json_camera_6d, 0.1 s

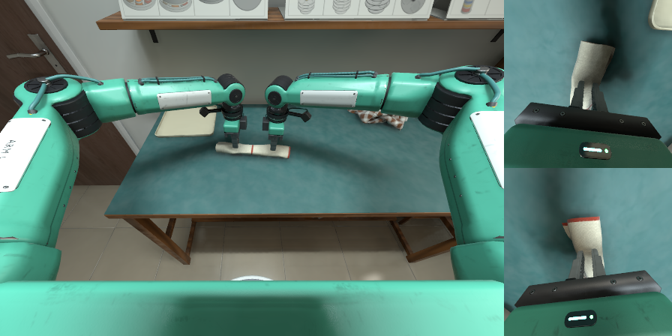R 80 -86 674, 0 64 77, -9 77 -64, 15. L -62 -96 683, 1 63 77, 9 -77 63, 15. Base. Head 0 50. Camera 1286, 0 -64 -77
{"right": {"position": [0.080, -0.086, 0.674], "rotation": [0.996, 0.068, -0.055, -0.088, 0.767, -0.635], "gripper": 0.015}, "left": {"position": [-0.062, -0.096, 0.683], "rotation": [-0.996, -0.060, 0.063, 0.086, -0.771, 0.631], "gripper": 0.015}, "base": [0.000, 0.000, 0.000], "head": [-0.002, 0.874]}

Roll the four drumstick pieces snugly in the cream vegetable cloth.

{"right": {"position": [0.083, -0.096, 0.685], "rotation": [0.996, 0.069, -0.057, -0.089, 0.767, -0.635], "gripper": 0.016}, "left": {"position": [-0.061, -0.105, 0.695], "rotation": [-0.996, -0.060, 0.061, 0.085, -0.771, 0.632], "gripper": 0.015}, "base": [0.000, 0.000, 0.000], "head": [-0.002, 0.871]}
